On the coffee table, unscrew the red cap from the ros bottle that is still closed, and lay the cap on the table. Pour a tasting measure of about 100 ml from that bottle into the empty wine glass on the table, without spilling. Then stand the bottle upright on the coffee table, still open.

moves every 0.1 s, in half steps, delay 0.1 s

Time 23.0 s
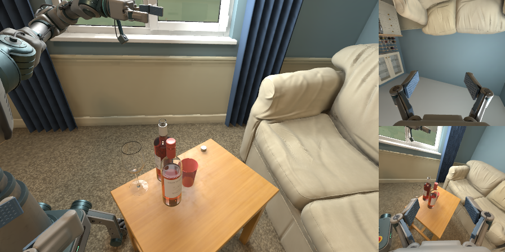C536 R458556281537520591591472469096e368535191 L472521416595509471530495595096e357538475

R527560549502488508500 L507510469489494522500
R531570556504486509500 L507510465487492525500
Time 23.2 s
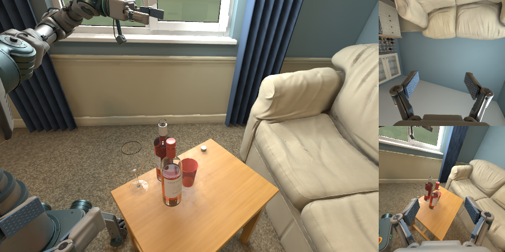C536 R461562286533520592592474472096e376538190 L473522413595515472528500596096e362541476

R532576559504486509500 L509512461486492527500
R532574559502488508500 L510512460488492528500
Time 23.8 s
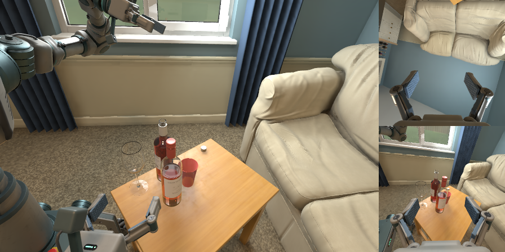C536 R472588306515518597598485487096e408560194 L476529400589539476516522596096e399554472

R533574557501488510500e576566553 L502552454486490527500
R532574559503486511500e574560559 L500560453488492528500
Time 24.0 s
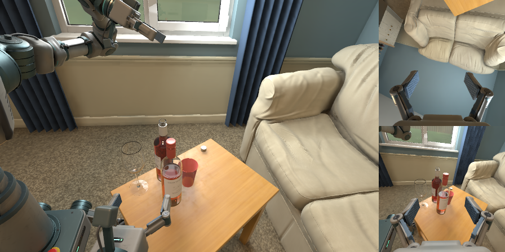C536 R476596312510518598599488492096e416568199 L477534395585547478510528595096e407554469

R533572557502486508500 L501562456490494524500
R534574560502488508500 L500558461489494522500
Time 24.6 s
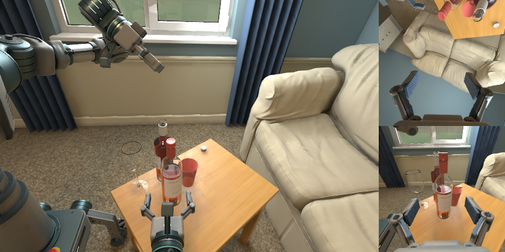C536 R487622332493514599600499508096e436588221 L478551383575562477496539592096e420559461

R505550543
R499536529500500500500
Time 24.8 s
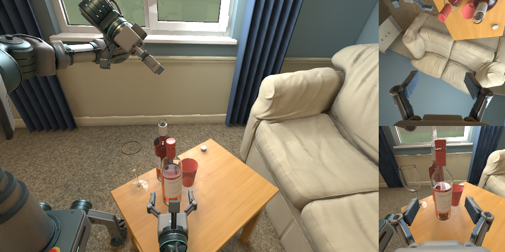C536 R488629337491514599600500509096e439593229 L478551383575563477496539592096e421559460

R498518515
R499506506
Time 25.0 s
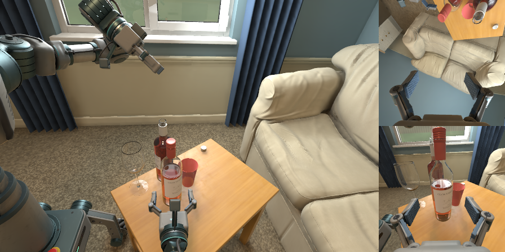C536 R488632340490513599600500510096e440596233 L478551383575563477496539592096e421559461

hold
R498496499
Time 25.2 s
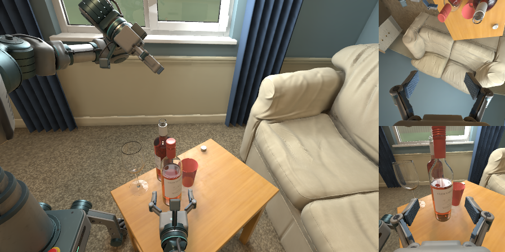C536 R488633341491514599600500509096e440597234 L478551383575563477496539592096e421559461

hold
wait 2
R497494498 L497494498
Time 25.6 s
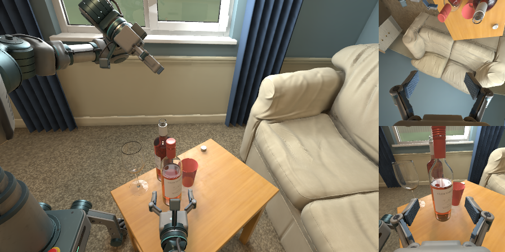C536 R488633341491514599600500509096e440597234 L478551383575563477496539592096e421559461

hold
R498494499
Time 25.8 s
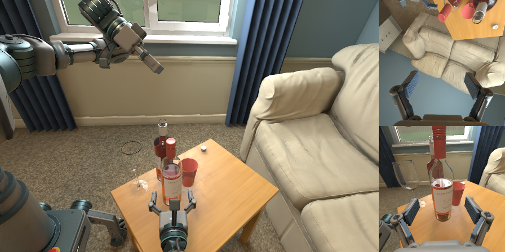C536 R488632340491514599600500509096e440597233 L478551383575563477496539592096e421559460

hold
hold
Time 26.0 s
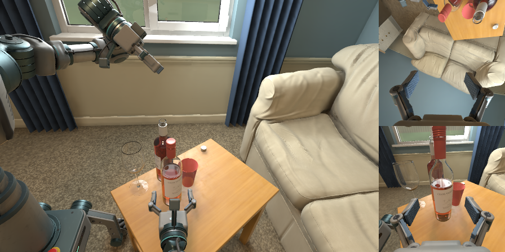C536 R488632341491514599600500509096e440597233 L478551383575563477496539592096e421559460

R497500510e510498511
R496506523
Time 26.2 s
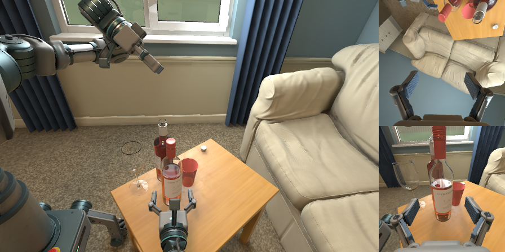C536 R488632341491514599600500509096e440597233 L478551383575563477496539592096e421559460

R494512541
R494516552
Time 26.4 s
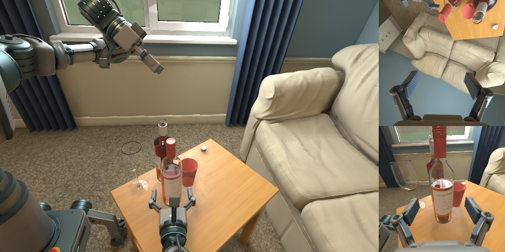C536 R487634344491514599600500509096e441597235 L478551383575563477496539592096e421559460

R492518563
R490518567
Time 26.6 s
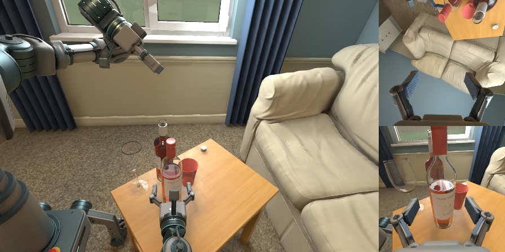C536 R487636350491514599600500509096e442599239 L478551383575563477496539592096e421559460

R490516559
R493512547
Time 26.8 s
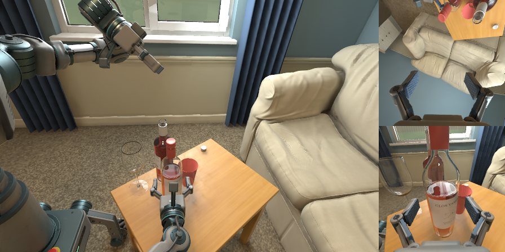C536 R486638358491513599600500510096e443601245 L478551383575563477496539592096e421559460

R494506536
R495502527
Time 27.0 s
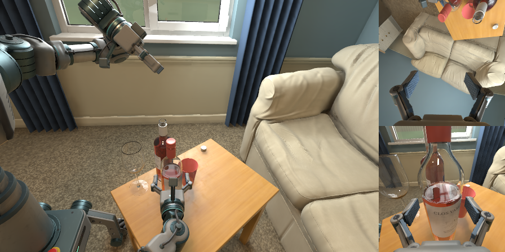C536 R485640363491514599600500509096e444603249 L478551383575563477496539592096e421559460

R497500512
hold
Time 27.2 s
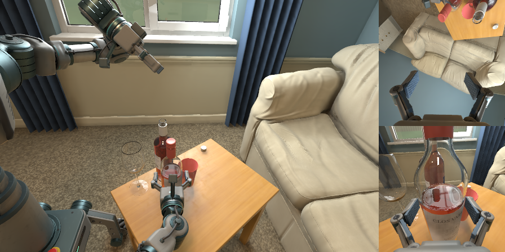C536 R485640366491514599600500509096e444604252 L478551383575563477496539592096e421559460

R499496497
R498496499500500500460
R498496499500500500460
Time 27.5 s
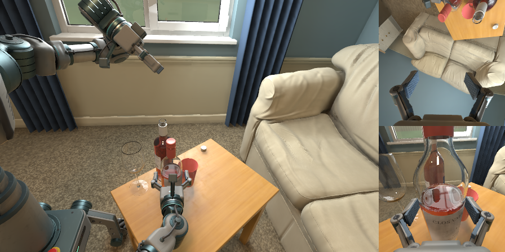C536 R485640366491514599600500509096e444604252 L478551383575563477496539592096e421559460

R499496497500500500460
R499496497500500500460
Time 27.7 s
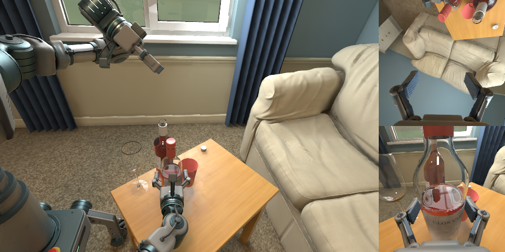C536 R485640366491514599600500509082e444604253 L478551383575563477496539592096e421559460

R498496499500500500460
R497496498500500500490
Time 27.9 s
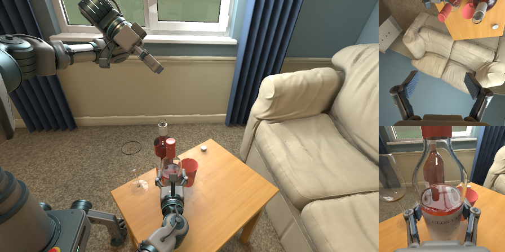C536 R485640366491514599600500509072e444604252 L478551383575563477496539592096e421559460

R497496498500500500490
R497496498500500500490 L497496498
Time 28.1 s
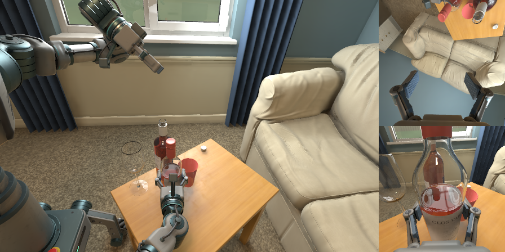C536 R485640366491514599600500509072e444604252 L478551383575563477496539592096e421559460

hold
hold
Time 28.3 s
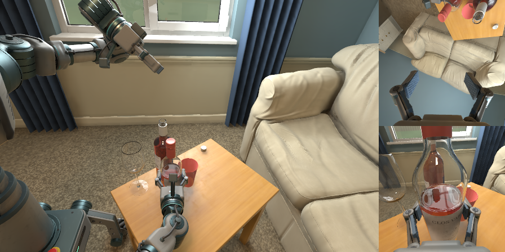C536 R485640366491514599600500509072e444604252 L478551383575563477496539592096e421559460

hold
R498490499
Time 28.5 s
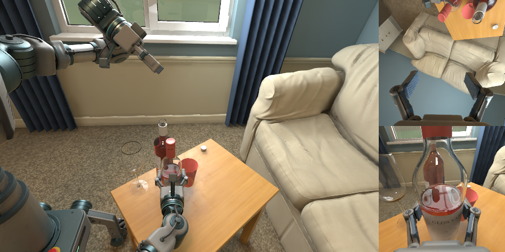C536 R485640366491514599600500509072e444604252 L478551383575563477496539592096e421559460

R498480499
R498468499
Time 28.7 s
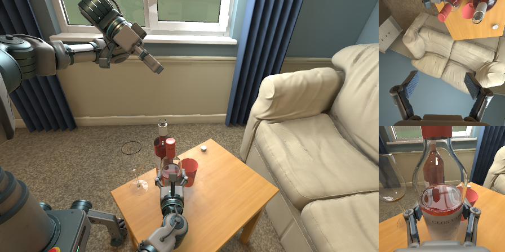C536 R485640366491514599600500509072e444604252 L478551383575563477496539592096e421559460

R498458499
R498460499
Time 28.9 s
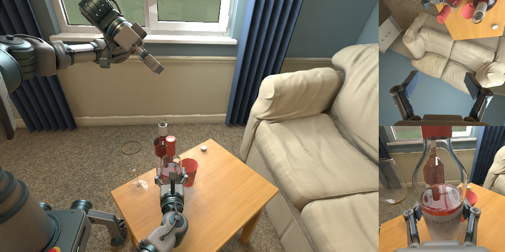C536 R485637366491514599600501509072e445603251 L478551383575563477496539592096e421559460

R498468499
R498480499
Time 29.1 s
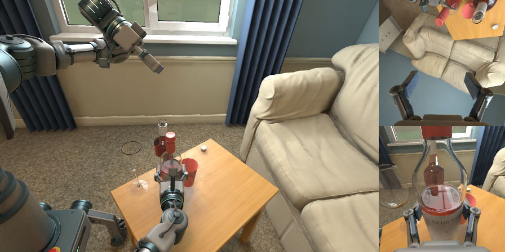C536 R485634366491514599600500509072e446601250 L478551383575563477496539592096e421559460

hold
R499492497
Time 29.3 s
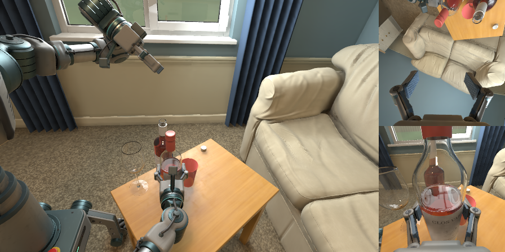C536 R485633366491514599600500509072e446600249 L478551383575563477496539592096e421559460

hold
L498498496
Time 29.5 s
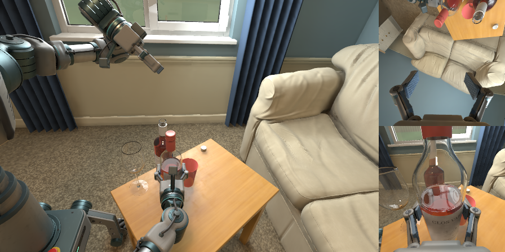C536 R485633366491514599600500509072e446600249 L478551383575563477496539592096e421559460

R504494493499500495500 L499504490498498503500
R515494486497500489500 L501514482498494508492
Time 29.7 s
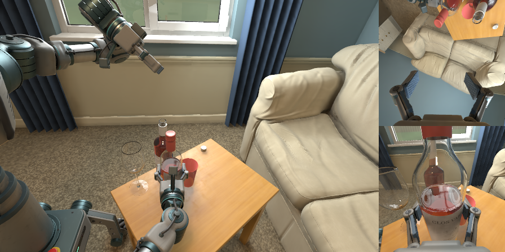C536 R485633366491514599600500509072e446600249 L478551383574563477495539592096e421559460

R528494477494500482500 L504526470497488517500
R538494472493498477500e516480500 L506536459496486523485
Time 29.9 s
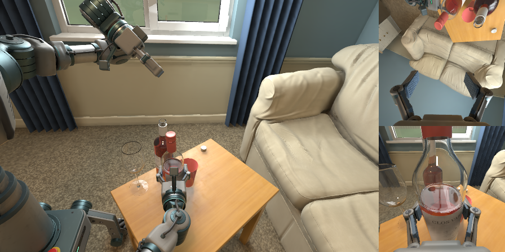C536 R488633364492516598599495509072e446600249 L478554381572566478491540591092e423560459

R547494465492498474500e516478500 L508544451494482525500
R552494461491500472500e513480501 L509552447493480526492e550506448
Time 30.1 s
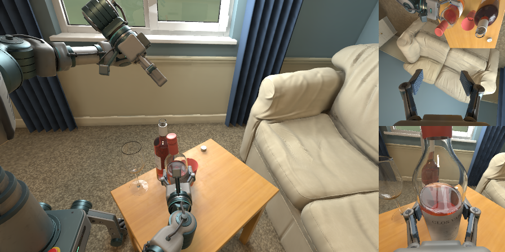C536 R493633361493520598598486510072e448598248 L480558376567572481482541590081e429560454

R548496463491502472500e511484502 L508552444492480528500e540488457
R542494469492502474500e510486503 L509550447492480528493e537488457
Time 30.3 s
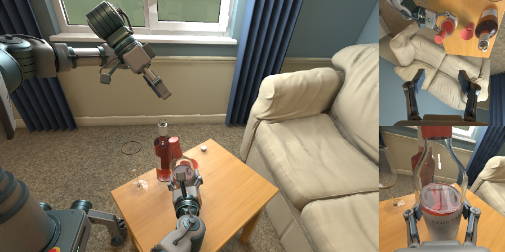C536 R499633357495523597596476511072e449595248 L481565370560578484471541587073e434561448

R531494476492500481500e509490505 L509552447494478529500e536488456
R519494484496500488500e507494504 L509554450492480528494e534498455
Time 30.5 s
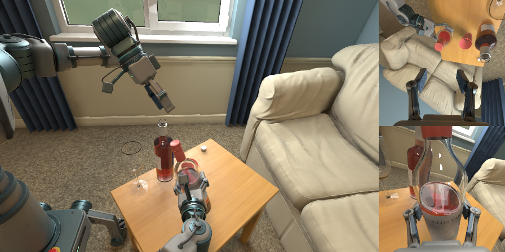C536 R503633354498527596594468511072e450594247 L482571365553584486459539583067e438559444

R508492491 L510556452492482525500e528516454
R500494496499500497500 L512554461495486520500
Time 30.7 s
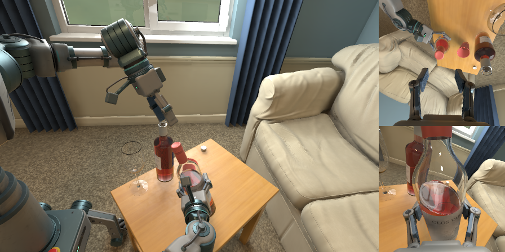C536 R505634352498528596593465512072e450593247 L484577359544589488449536578060e442558439

L511544474497492512500
L508532486497496505500
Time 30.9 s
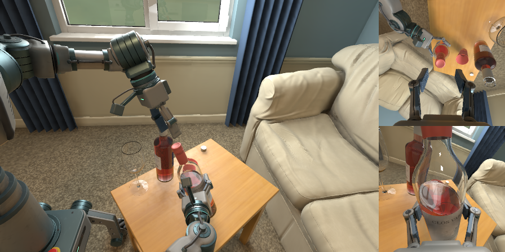C536 R505634352498528596593464512072e450593247 L486583355538592489443533575060e445561434

L503514495
hold
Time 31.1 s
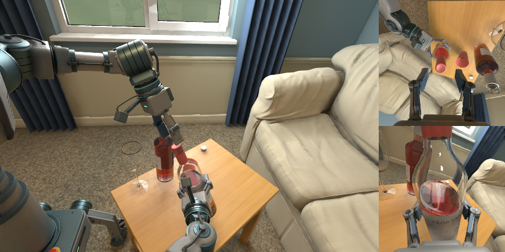C536 R505634352498528596593464512072e450593247 L487587354537592488441533574060e445563432

L497496501
hold
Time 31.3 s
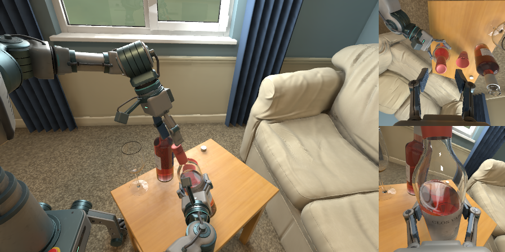C536 R505634352498528596593464512072e450593247 L487587354537592488442533574060e445564432

hold
hold
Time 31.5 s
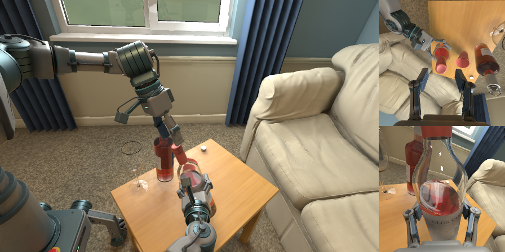C536 R505634352498528596593465512072e450593247 L487587354537592488442533574060e445564432

R497492501499500497500
L496496502
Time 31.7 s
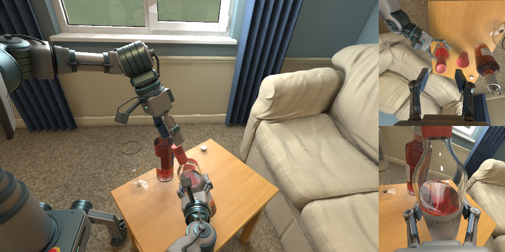C536 R505634352498528596593464512072e450593247 L487587354537592488442534574060e445564432

hold
R497492501 L496496500
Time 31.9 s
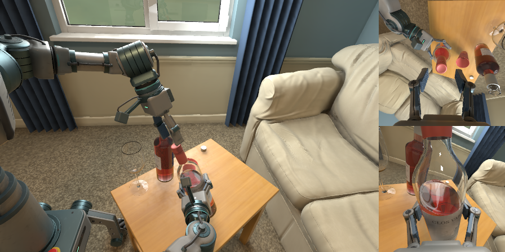C536 R505634352498528596593464512072e450593247 L487587354537592488442534574060e445564433

hold
hold
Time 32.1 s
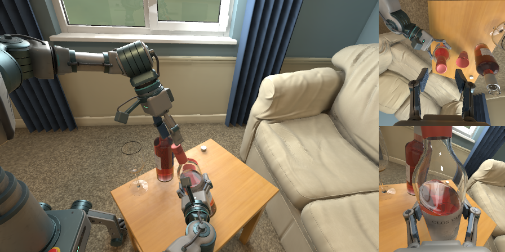C536 R505634352498528596593464512072e450593247 L487587354537592488442534574060e445564433

L502508497
L506520494503498499490
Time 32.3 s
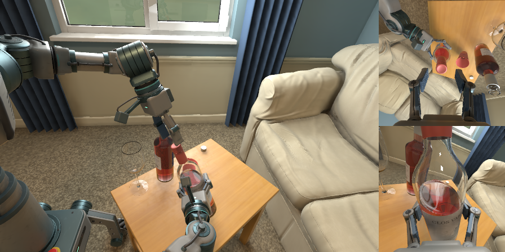C536 R505634352498528596593464512072e450593247 L487587354537592488442534574060e445564433

L509528493
L509524493500500500487
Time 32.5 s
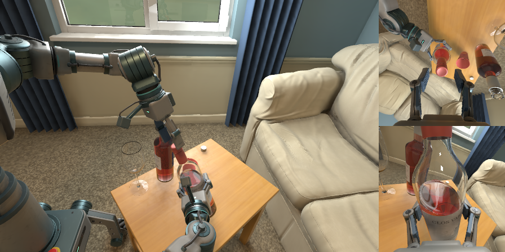C536 R505634352498528596593464512072e450593247 L488590354537592489441533574051e445565432

L505518496
L501510498
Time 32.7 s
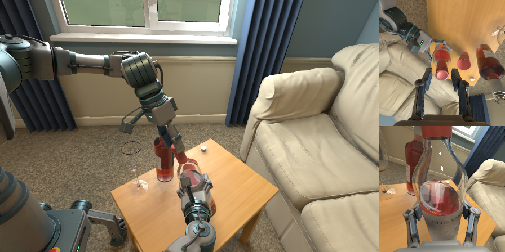C536 R505634352498528596593464512072e450593247 L489593353537592489441533574044e445566431

L498502499
hold
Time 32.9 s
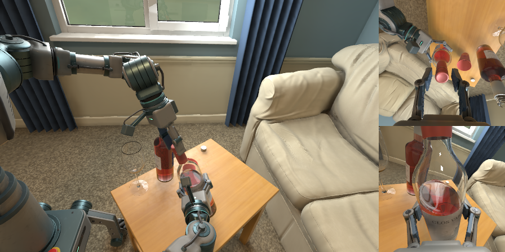C536 R505634352498528596593464512072e450593247 L490594353537592489441533574044e445567431

L497496501501500498460
L497496501500500500460
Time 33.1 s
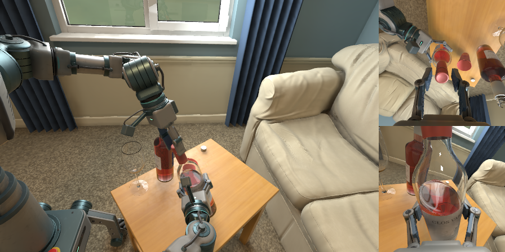C536 R505634352498528596593464512072e450593247 L490594353537592489441533574042e445567431

L497496501500500500464
hold
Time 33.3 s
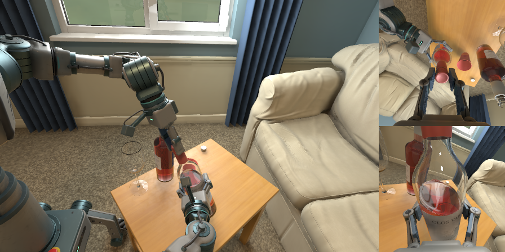C536 R505634352498528596593464512072e450593247 L490595353537592489441533574030e445567431

L496496500498496499500
L496494500489474503500
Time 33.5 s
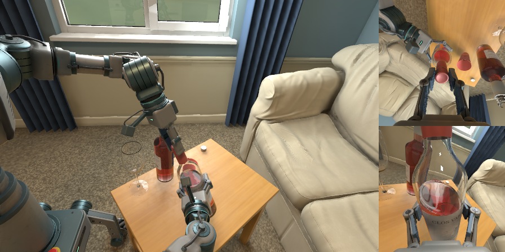C536 R505634352498528596593464512072e450593247 L490595353537592489441533574030e445567431

L497494501480450506500
L498496499470424510500
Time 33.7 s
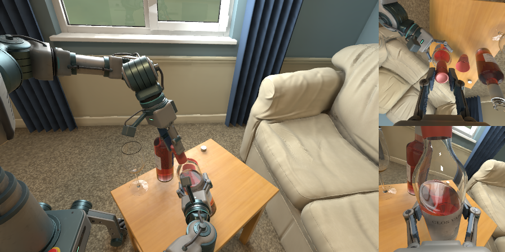C536 R505633352497528596592464513072e450593248 L490594353537592489432535565030e445568431

L497496501462404512500
L496496500460398513500
